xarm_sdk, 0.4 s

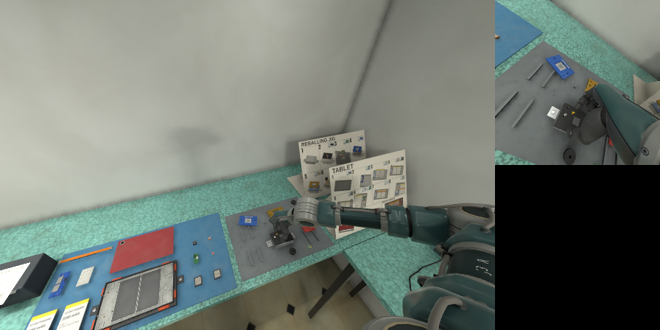R 429 -288 35, -17 13 -98, 98 -8 -18, 25, tips 14 17 124, 17 69 125, 6 45 63, -10 43 56, -22 42 51. Base. Camera 133 -38 652, 75 -29 -60, -37 -93 0
arm.set_servo_cartesian([429.0, -288.2, 35.3, -169.6, -6.6, 84.4])
arm.set_gripper_position(223)
arm.move_thumb(14.0, 16.6, 124.4)
arm.move_index(16.8, 68.7, 124.7)
arm.move_middle(6.2, 44.9, 62.6)
arm.move_ring(-10.2, 43.5, 55.8)
arm.move_little(-22.3, 41.9, 50.6)
base.move(0.0, 0.0, 0.0)

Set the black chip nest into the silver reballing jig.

arm.set_servo_cartesian([427.5, -287.3, 34.0, -169.3, -6.6, 84.5])
arm.set_gripper_position(93)
arm.move_thumb(17.1, 44.1, 117.5)
arm.move_index(19.0, 45.7, 117.2)
arm.move_middle(6.2, 44.9, 62.5)
arm.move_ring(-10.3, 43.2, 56.1)
arm.move_little(-22.0, 41.9, 50.6)
